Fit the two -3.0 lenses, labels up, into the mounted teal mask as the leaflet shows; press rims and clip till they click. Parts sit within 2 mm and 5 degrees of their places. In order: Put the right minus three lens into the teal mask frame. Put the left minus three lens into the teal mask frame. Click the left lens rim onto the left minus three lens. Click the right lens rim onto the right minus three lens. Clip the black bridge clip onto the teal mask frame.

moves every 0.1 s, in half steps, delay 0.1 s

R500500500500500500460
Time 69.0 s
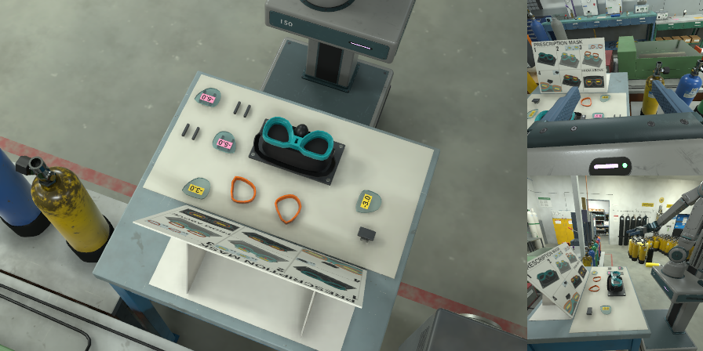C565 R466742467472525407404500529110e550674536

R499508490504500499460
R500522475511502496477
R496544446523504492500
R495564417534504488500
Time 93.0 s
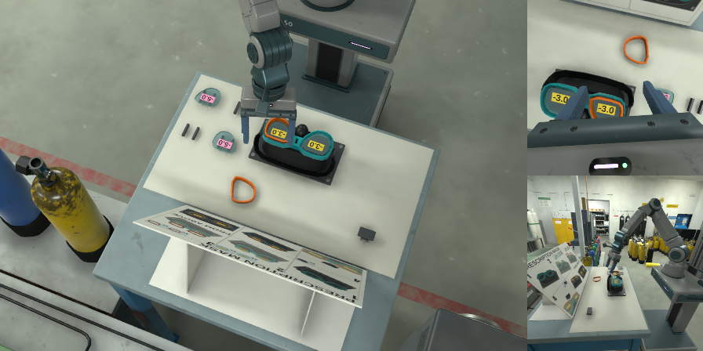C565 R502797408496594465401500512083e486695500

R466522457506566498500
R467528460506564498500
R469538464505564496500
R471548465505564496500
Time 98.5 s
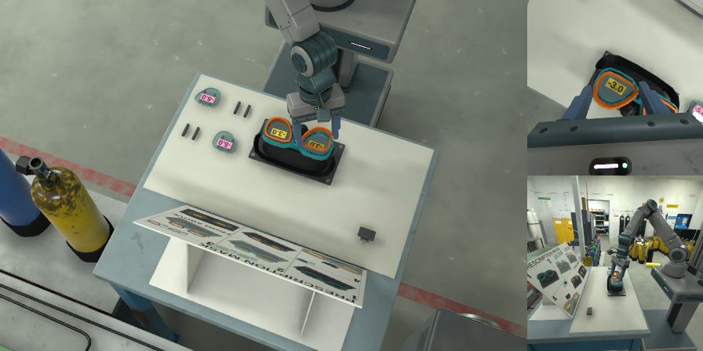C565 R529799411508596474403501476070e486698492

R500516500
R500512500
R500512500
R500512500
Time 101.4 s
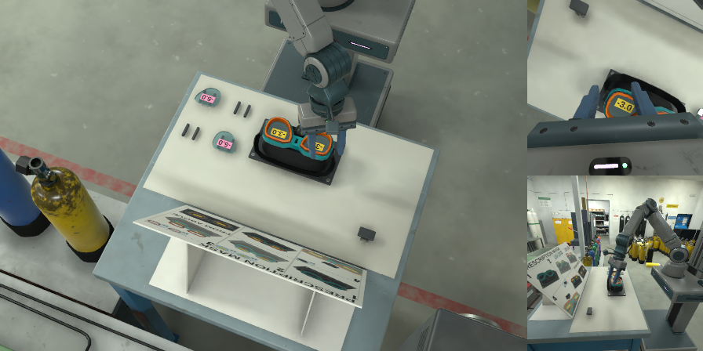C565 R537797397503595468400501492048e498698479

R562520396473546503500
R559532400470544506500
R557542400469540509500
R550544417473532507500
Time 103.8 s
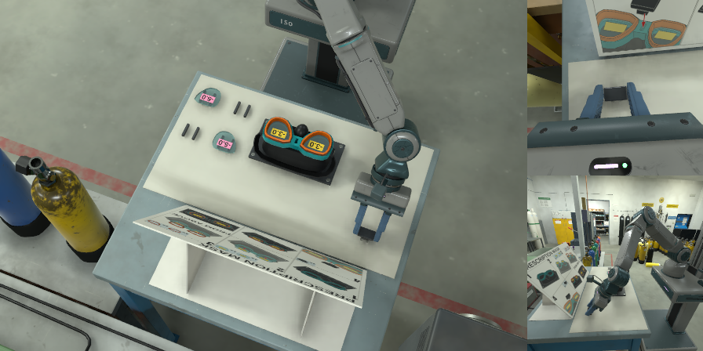C565 R555816363478581445407500536035e526714451

hold
R500498500500500500494
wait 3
R500494500
R500486500
R500472500
R497458503
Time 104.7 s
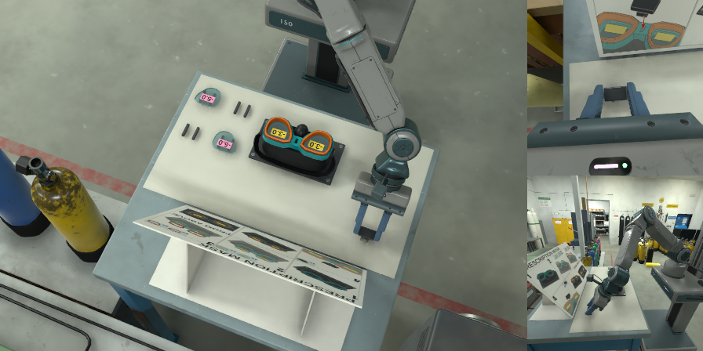C565 R555815363478581445407500537035e526714451

R482436523498500501500
R464420548496500501500
R447422573494500502500
R434438586494500502500
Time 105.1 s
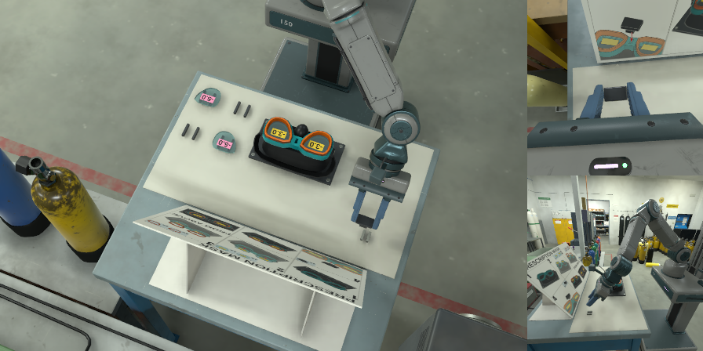C565 R550800369478579443407500536035e523700464

R431458594
R428470597
R424482600
R424492600504500501500
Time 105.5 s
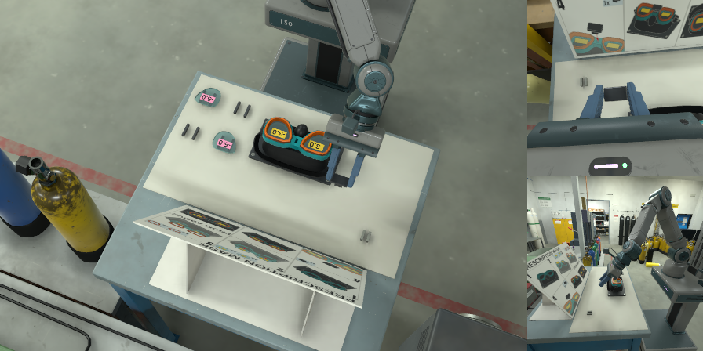C565 R535792389478578441407500536035e522685485

R424504600506500498500
R428516592508500497500
R446524569
R468524543504500499500
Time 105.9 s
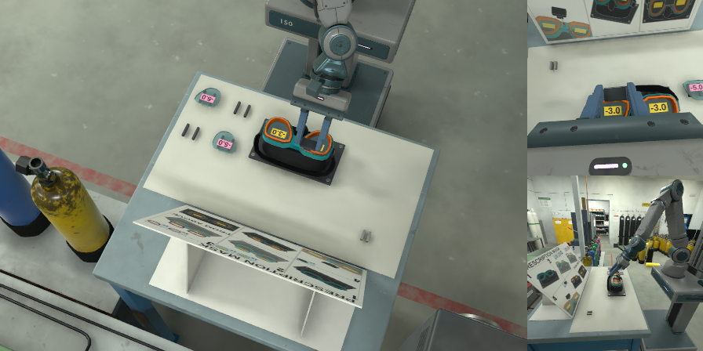C565 R520793409478580444407500536035e523679498

R485516518
R496506506
hold
hold
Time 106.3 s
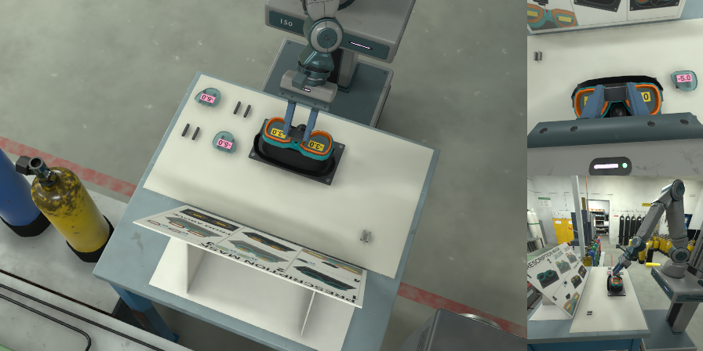C565 R518796412479581445407500536035e522680498

R500506500
R500510500
R500512500
R500512500
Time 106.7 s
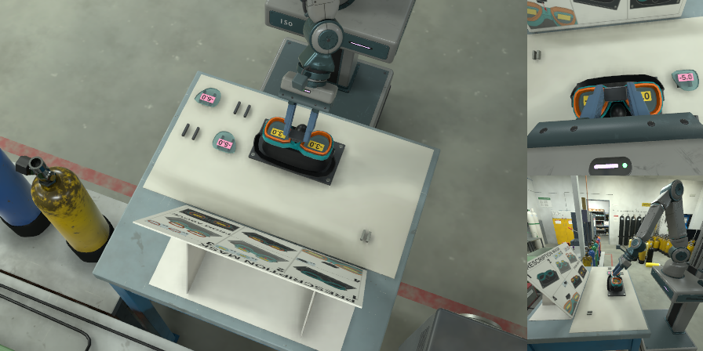C565 R518798412479581445407500536035e520680497

R500510500e484508491
R500510500e485508494
Re492506496
R500502500
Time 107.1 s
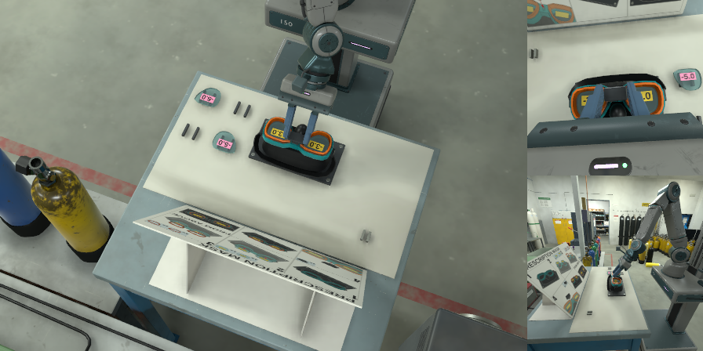C565 R518800412479581445407500536035e518682496

hold
hold
R500506500501500502490
R500512500
R500516500
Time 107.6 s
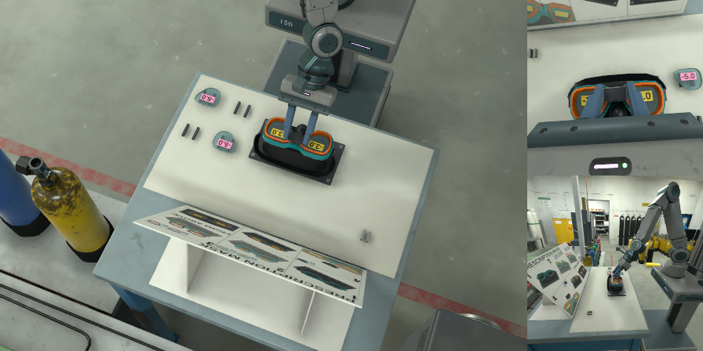C565 R518800412478581445407500536035e518682495

R500520500
hold
hold
R500512500
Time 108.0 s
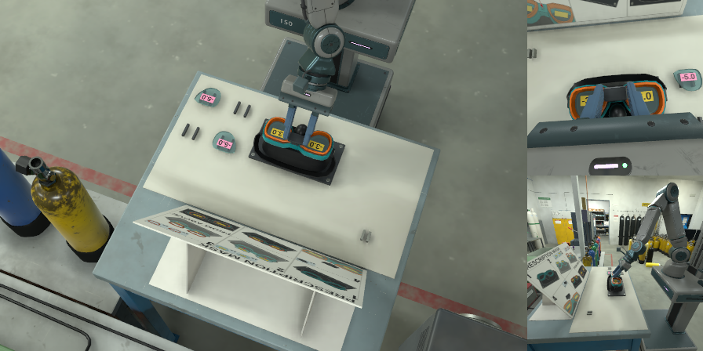C565 R518800412478580444407499536035e517682494

R500506500
R500502500
R500500500
R500498500
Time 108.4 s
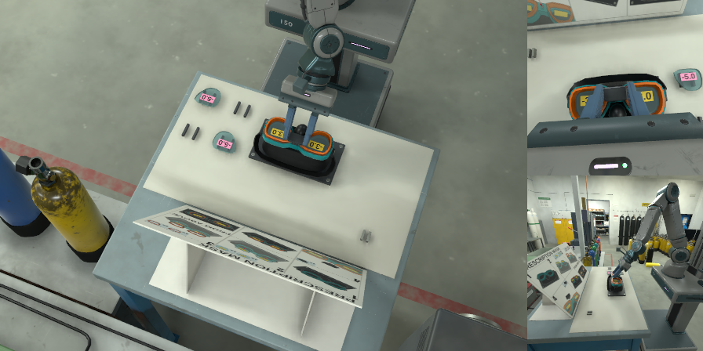C565 R518800412478580445407499536035e517682495

R500496500
hold
hold
R500496500500500500510
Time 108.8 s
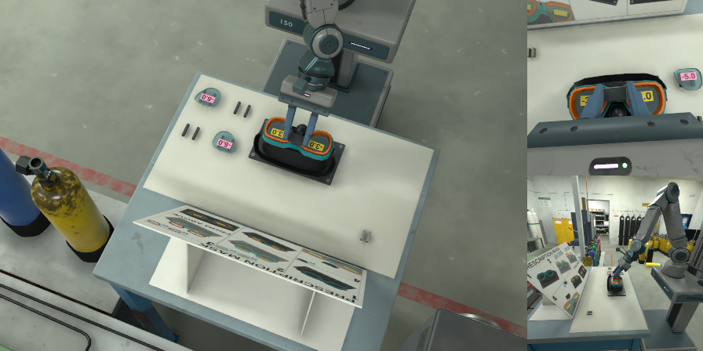C565 R518800412478581445407499536035e518682495

hold
R501498502
hold
hold
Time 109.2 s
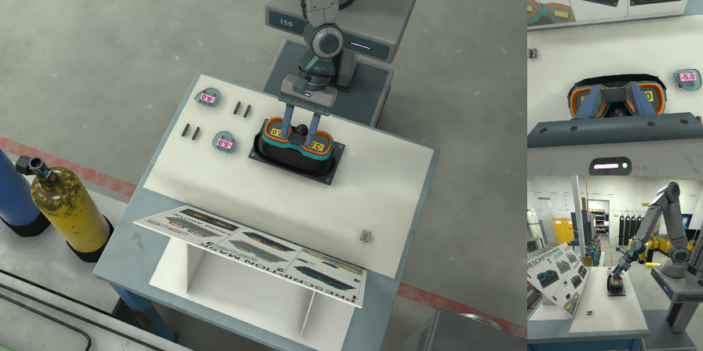C565 R518800412478581445407499536045e518682495

R500494500
R500480500500500500540
R503446509494500502540
R507418521491500503540
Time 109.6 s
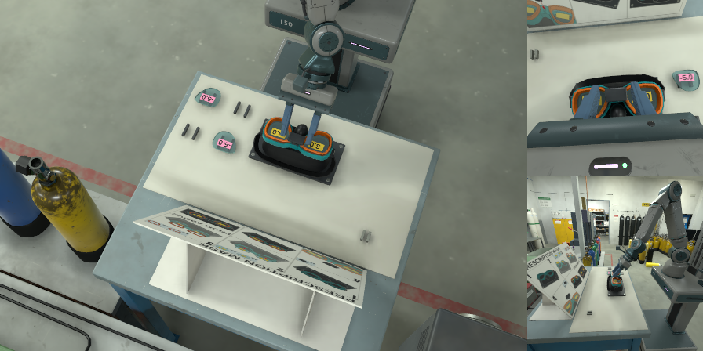C565 R518797412478580445407499536063e520681497

R512418530494500502532
R514438533
R514458533504500499500
R512470536506500498500
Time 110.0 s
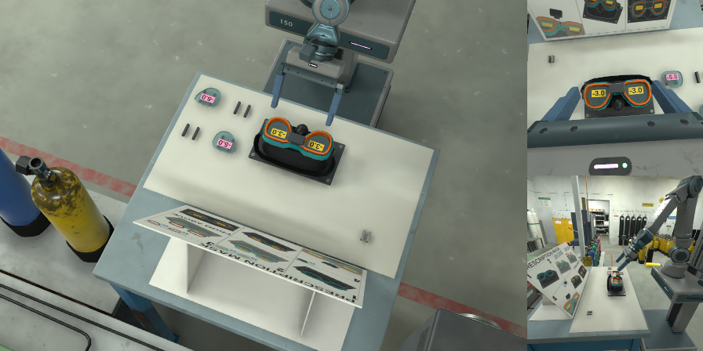C565 R520781419477579443407499536110e537674516

R512482530506500498500
R510496524
R507502514504498499500
R503502508
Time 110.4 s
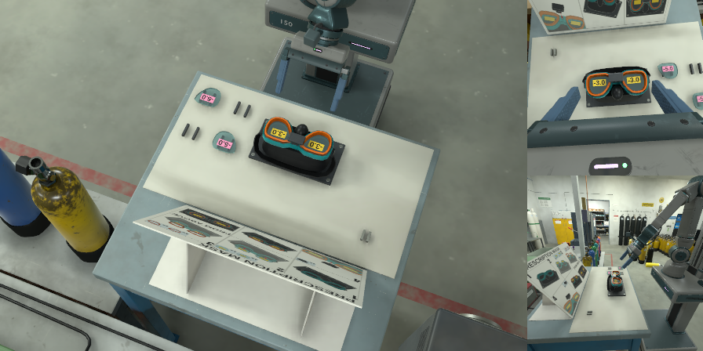C565 R522779424478580445407499536110e542674522

hold
hold
hold
hold
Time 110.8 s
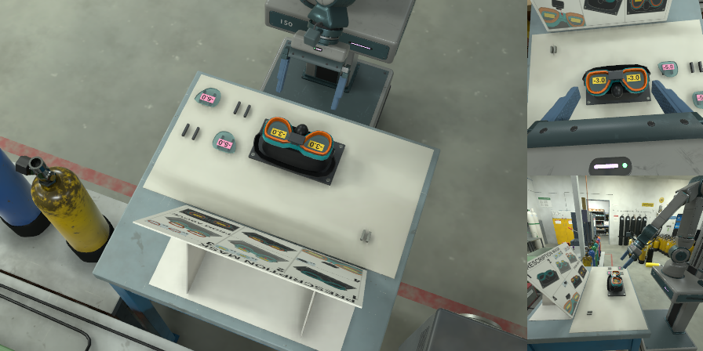C565 R522779425479581445406499535110e542674523

hold
hold
hold
hold
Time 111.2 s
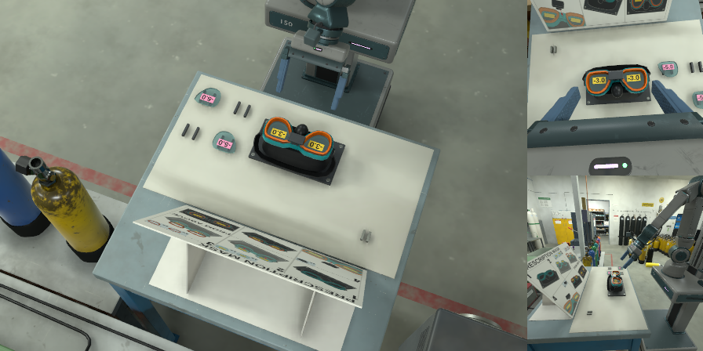C565 R522779425479581445406499535110e542674522

hold
hold
hold
hold
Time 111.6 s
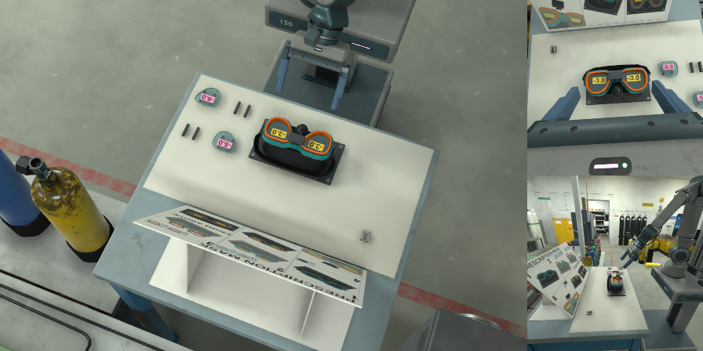C565 R522779425479581445406499535110e542674522

done
